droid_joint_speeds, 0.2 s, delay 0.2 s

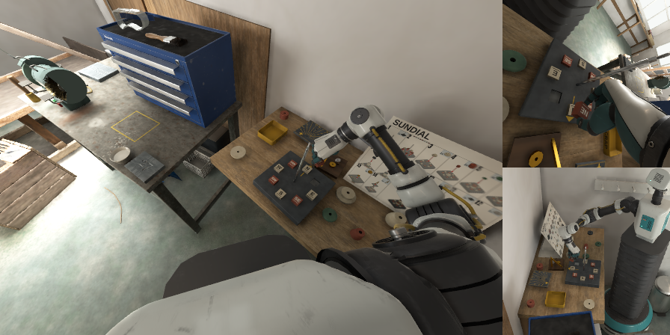R joints 8 55 104 87 -92 -87, 398 -383 128, 24 -7 -97, -16 98 -11, 16, tips 15 25 124, 15 66 125, 7 45 62, -10 42 56, -22 42 51. Torso joints 437. Base. Camera 62 -24 679, 55 -14 -82, -25 -97 0

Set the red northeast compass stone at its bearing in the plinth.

[-0.01, -0.38, -0.19, -0.37, -0.34, -0.53, 1.00, 0.000, 0.000, 0.000, 0.000, 0.000, 0.000, 0.000, 0.000, 0.000, 0.000, 0.000, 0.000, 0.000, 0.000, 0.000, 0.000, 0.000, 0.000, 0.00]
